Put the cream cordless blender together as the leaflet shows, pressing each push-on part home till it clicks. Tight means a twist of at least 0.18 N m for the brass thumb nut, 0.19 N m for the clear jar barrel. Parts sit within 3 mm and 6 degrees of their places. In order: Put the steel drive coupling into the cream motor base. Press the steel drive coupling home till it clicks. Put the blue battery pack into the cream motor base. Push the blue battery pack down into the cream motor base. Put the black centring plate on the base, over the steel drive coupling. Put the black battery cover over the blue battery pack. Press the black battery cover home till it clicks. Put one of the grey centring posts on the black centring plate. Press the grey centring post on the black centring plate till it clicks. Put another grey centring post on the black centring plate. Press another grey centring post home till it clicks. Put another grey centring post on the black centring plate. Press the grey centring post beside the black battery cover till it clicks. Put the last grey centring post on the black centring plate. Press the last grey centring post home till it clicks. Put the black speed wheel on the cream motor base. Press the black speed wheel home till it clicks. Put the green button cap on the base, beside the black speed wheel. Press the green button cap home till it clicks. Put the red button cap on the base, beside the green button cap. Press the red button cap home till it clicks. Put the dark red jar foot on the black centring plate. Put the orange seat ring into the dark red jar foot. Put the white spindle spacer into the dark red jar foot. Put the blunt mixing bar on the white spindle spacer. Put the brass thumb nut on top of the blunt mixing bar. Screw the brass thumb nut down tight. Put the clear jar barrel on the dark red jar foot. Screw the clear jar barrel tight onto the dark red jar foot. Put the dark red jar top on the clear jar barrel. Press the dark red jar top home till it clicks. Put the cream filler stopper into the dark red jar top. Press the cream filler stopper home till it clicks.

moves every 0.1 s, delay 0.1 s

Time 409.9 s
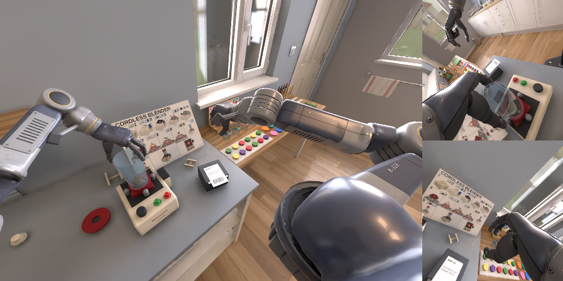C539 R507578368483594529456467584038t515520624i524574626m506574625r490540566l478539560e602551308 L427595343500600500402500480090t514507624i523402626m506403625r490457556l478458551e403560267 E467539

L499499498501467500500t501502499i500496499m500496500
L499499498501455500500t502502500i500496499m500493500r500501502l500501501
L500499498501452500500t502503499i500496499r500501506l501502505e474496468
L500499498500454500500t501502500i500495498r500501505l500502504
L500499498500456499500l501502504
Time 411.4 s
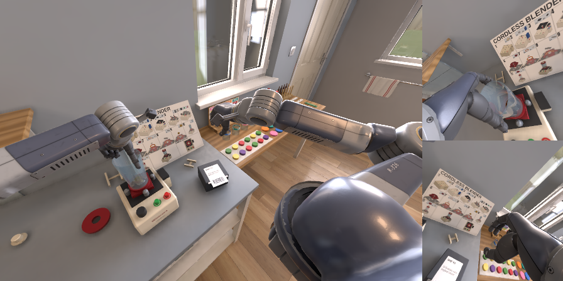C539 R507578368483594529456467584038t515520624i524574626m506574625r490540566l478539560e602551308 L426595343500600500587500451096t515512623i524394624m506394625r490460566l478461559e403543265 E467539

L500499498
hold
hold
hold
L500499499t500496501i499505501m500502500
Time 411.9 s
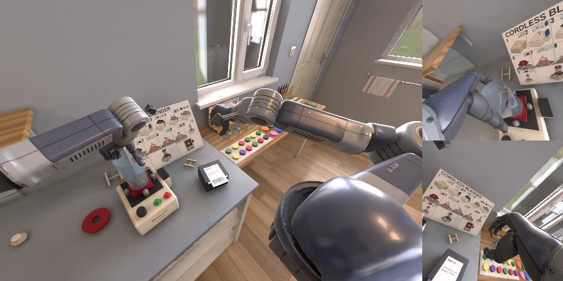C539 R507578368483594529456467584038t515520624i524574626m506574625r490540566l478539560e602551309 L427595343500600500593501464096t515512623i524394624m506394625r490460566l478461560e407542268 E467539

L499499500t500494502i499508502m500504500
L498499499500501500500t500493501i500508501m500505500
L499499498500504500500t500495501i500506500m500505500
L499499498500511500500t500501500i500499500m500505500
L499499498500520500500m500505500
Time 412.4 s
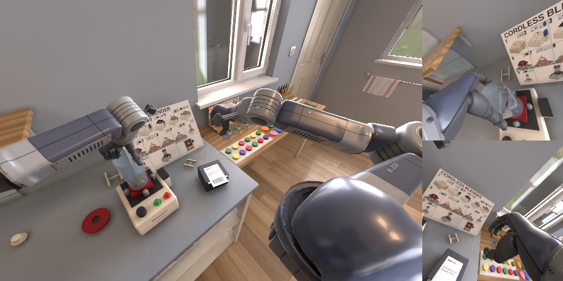C539 R507578368483594529456467584038t515520624i524574626m506574625r490540566l478539560e602551308 L426595343500600500592500461093t515508624i524401625m506399625r490460566l478461560e406542268 E467539

L499500498500535500500t499498501i500503501m501500500e474499476
L500500498500548499500t499493502i500507501m501502500r500500499l501500499
L500499498500553499500t500488503i500509501m500504501r500500497l501500497
L500500498501552500500t500486503m500506500e473516470
L500500498501548500500i500507501r500500497l501500497e481515477
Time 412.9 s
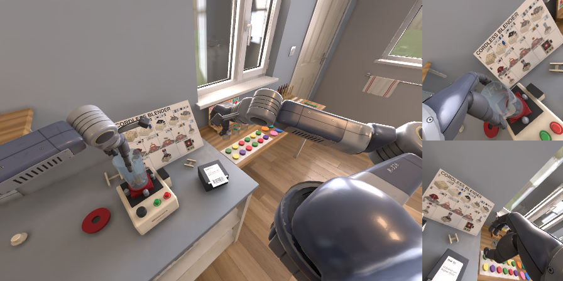C539 R507578368483594529456467584038t515520624i524574626m506574625r490540566l478539560e602551309 L426595343500600499544499410090t515507625i524402626m506402625r490460565l479461559e393546254 E467539

L500500499500544499500r500500497l501500498
L500500499500543499500t500488502i499508501l500500498
L500500499501543500500r500500497l500500498e500526504
L500500499501544500500
L500499499501546500500r500499497l500499498
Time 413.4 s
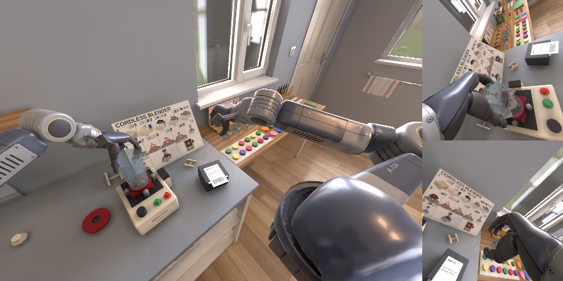C539 R507579368483594529456467584038t515520624i524574626m506574625r490540566l478539560e603551309 L426595343500600499461499408088t516505625i523402625m506402625r490460561l479461555e387557249 E467539

L499499499500548500500e523509531
L500499499500547500500
L500499498501542500500i500508501r500499498l500499498
L500499498501529500500
L501499498500513501500
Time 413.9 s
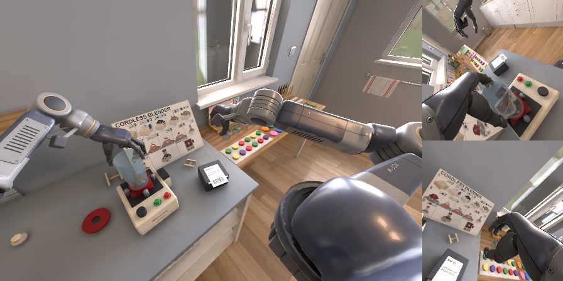C539 R507578368483594529456467584038t515520624i524574626m506574625r490540566l478539560e602551308 L426595343501600500405501470088t516505625i523403625m506402625r490459558l479459552e400561264 E467539

Lt499489502r499499499l500499499
hold
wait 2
L499499498
hold
L498498498
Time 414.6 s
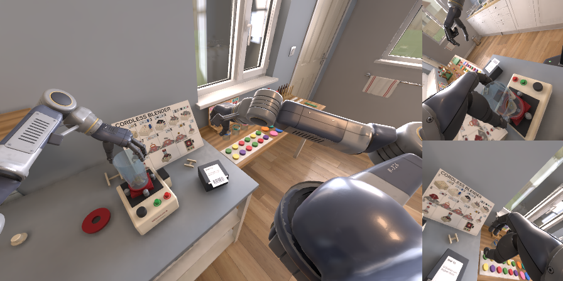C539 R507578368483594529456467584038t515520624i524574626m506574625r490540566l478539560e602551308 L426595343500600500402500481088t515506625i524403625m506403625r490458556l478458551e403560268 E467539

hold
hold
Lt500490502i499507501r500499500
L500499498500499500500t500495501i499503500m500502500
L500499498500497500500t500501500i500499500m500499500r500501500e497499497
L499499498501488500500t500501500i500498500m500498500r500501500e486502488
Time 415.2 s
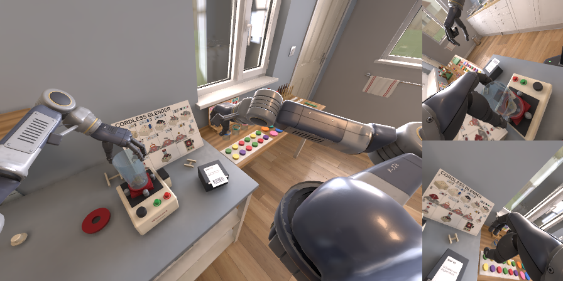C539 R507578368483594529456467584038t515520624i524574626m506574625r490540566l478539560e602551308 L426595343500600500402500480088t515506625i524403625m506402625r490457556l478458551e403560267 E467539

L500499497500476500500t500502499i500497500m500497500
L499499497500463500500t500503499i500497500m500496500e471505469
L499498498501454500500i500494499m500493500r500501502l500501502
L500499498500453499500t500503499m500495500r500501504l500501503
L501499498500455499500l501502506e486483478
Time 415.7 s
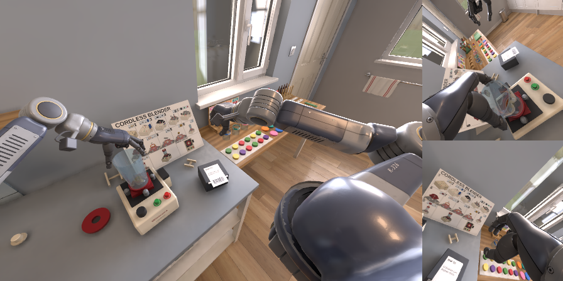C539 R507578368483594529456467584038t515520624i524574626m506574625r490540566l478539560e602551308 L426595343499600500426499433096t515509624i524396625m506396625r490458556l478458551e391561254 E467539

L501500498500456500500r500501506l501501503
L501499499501457500500t500501500i500501500
L501499499501457499500t500501500r500500504l501501503
L501500499500455499500r500500502
L501499499500453499500r500500502
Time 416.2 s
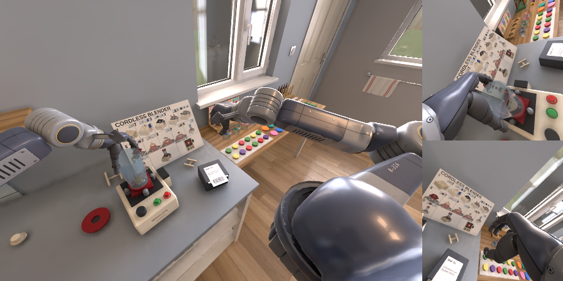C539 R507578368483594529456467584038t515520624i524574626m506574625r490540566l478539560e602550309 L426594343499600500501500400096t515512623i524395624m506394625r490460564l479460556e388548248 E467539

L501499499500451500500l500500502
L500500499500448500500r500500501
L500499499500451500500e534493534
L500499499500457500500
L500499498500471500500
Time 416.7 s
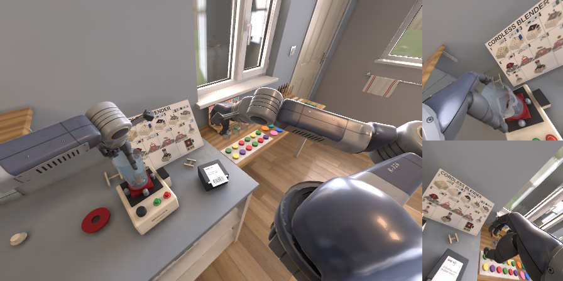C539 R507578368483594529456467584038t515520624i524574626m506574625r490540566l478539560e602550308 L426595343500600500581500441096t515512623i524395624m506394625r490460566l479461559e401540262 E467539

L500500497500488500500
L500500497500497500500
L500500498
Lt500499500i500501501m500501500
Lt500495501i500510501m500505500
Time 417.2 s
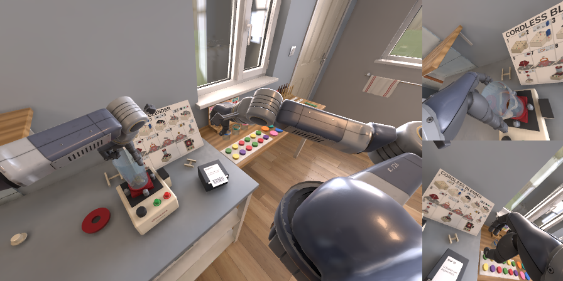C539 R507578368483594529456467584038t515520624i524574626m506574625r490540566l478539560e602550309 L426595343500600501594501465096t515512623i524395624m506394625r490460566l479461560e407541268 E467539

Lt500496501i500509501
L500500499500501500500t500492501m500505500
L500500499500503500500t500493500i500498500m500505500
L500499498500508500500t500496500m500505500
L500499498500515500500t500501500m500505500e489497490
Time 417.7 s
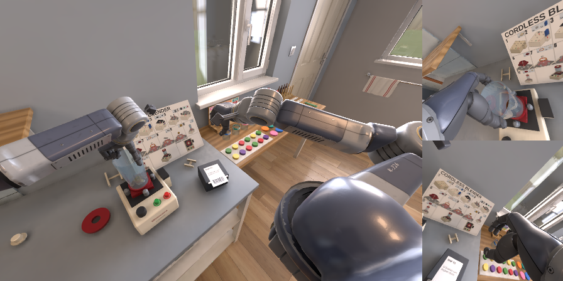C539 R507578368483594529456467584038t515520624i524574626m506574625r490540566l478539560e602550308 L426595343500600500593500463089t515505624i524401625m506400625r490460566l479461560e407541268 E467539

L499499499500529499500t499495501i500505501m500502500
L499499498500544499500t499489501i499507501m500503500r500500498l500500498e468504471
L499499498500550500500t500484501i499509501m500506500r500500497
L499500498500550500500t500484501m500507500l501500497e471513469
L499499498501548499500t500486501r500500497
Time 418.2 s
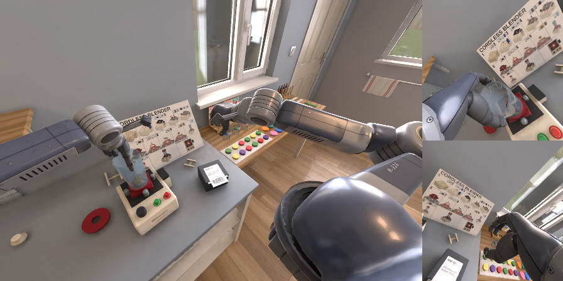C539 R507578368483594529456467584038t515520624i524574626m506574625r490540566l478539560e602551309 L426595343500600499553500415086t516503624i524402625m506402625r490460564l478461558e394543256 E467539

L499499499501545499500t499486501r500500497l501499497
L499499499500544500500
L499499499500543500500r500500497l500500498e497527500
L499499499500543499500l500500498
L500499498500544500500r500499497l500500498
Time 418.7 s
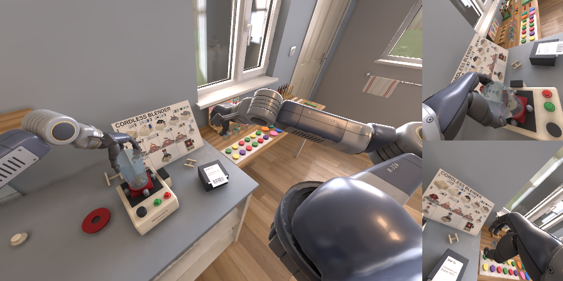C539 R507578368483594529456467584038t515520624i524574626m506574625r490540566l478539560e602551308 L426596343500600500469499405085t516503624i524402625m506402625r490460560l479460554e387556248 E467539

L500500498500547500500e518514526
L500500499500547500500t498486501r500499498l500499498
L500499499501544500500
Re499500502 L500499498501535500500e530490530
L501499498500519500500r499499499l500499499
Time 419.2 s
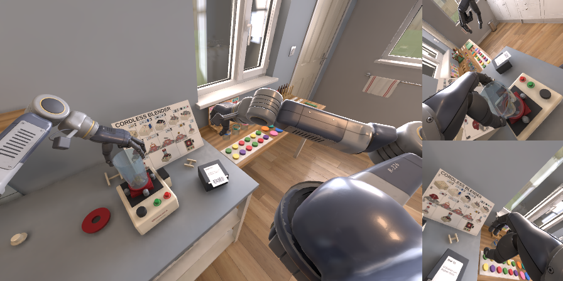C539 R507578368483594529456467584038t515520624i524574626m506574625r490540566l478539560e602550308 L426595343500600500408500461085t516502624i524402625m506402625r490459557l478459551e397562262 E467539

hold
L500499498
Lt500486501r500498499
Lt500491501i500505501m500504500r500499500
Lt500498500i500501500m500501500r500501500
